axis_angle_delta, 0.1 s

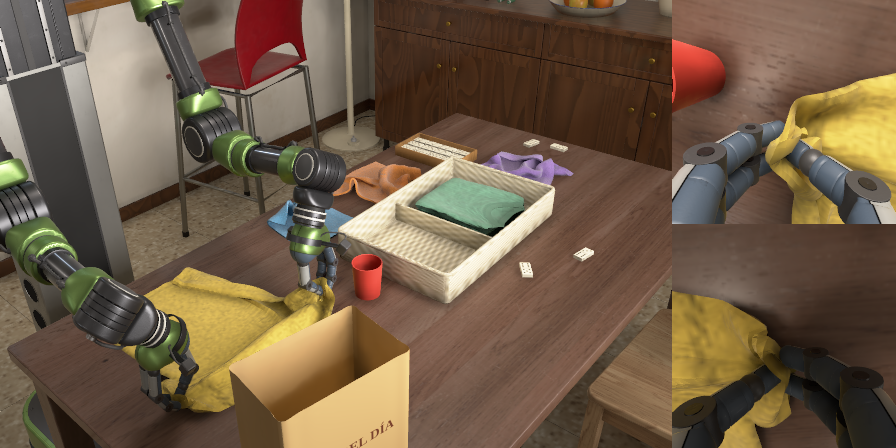R 610 -205 36, 0 0 -100, 0 -100 0, 0, tips 0 -9 145, 12 5 147, -12 3 147. L 614 147 67, 3 16 -99, 15 -98 -16, 0, tips 0 6 145, 12 -6 147, -12 -7 147. Base. Camera 1406 -639 864, -59 63 -51, 74 67 -4

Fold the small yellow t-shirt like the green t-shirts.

right position: 0.2 0.0 -0.2; thumb: 0.0 2.9 -1.9; index: 0.0 -2.5 -1.4; middle: 0.0 -2.5 -1.5
left position: 0.2 -1.9 0.3; rotation: 0.96 -0.17 -0.24 4.2; thumb: 0.0 -3.1 -2.1; index: 0.0 2.5 -1.5; middle: 0.0 2.4 -1.4
base: 0.0 0.0 0.0
